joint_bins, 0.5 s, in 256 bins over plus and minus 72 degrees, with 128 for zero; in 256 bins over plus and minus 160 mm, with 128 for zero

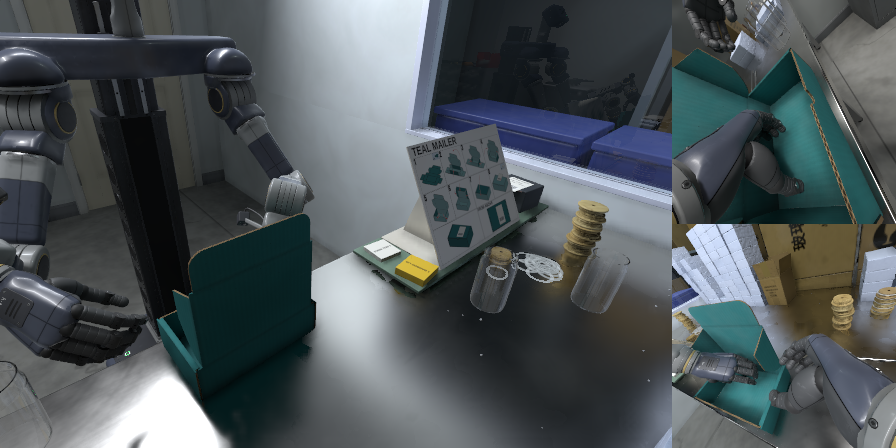R joints 39 41 -18 84 68 -90 14, 552 -219 911, -6 79 -61, 100 7 -1, 42, tips 15 18 124, 21 75 125, 4 75 125, -13 76 121, -28 78 109. L joints 10 47 -45 75 48 -72 -43, 565 -18 776, 22 6 -97, -26 97 0, 80, tips 15 1 124, 21 -94 125, 4 -94 125, -12 -95 121, -27 -96 107. Torso joints 465. Base. Camera 1018 -271 1275, -63 60 -49, 67 74 5

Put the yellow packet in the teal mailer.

128 128 128 128 128 128 128 112 128 128 128 128 128 128 128 128 128 128 128 128 128 128 128 128 128 128 129 128 127 128 213 128 128 128 128 128 128 128 128 128 128 128 128 128 128 128 128 128 128 128
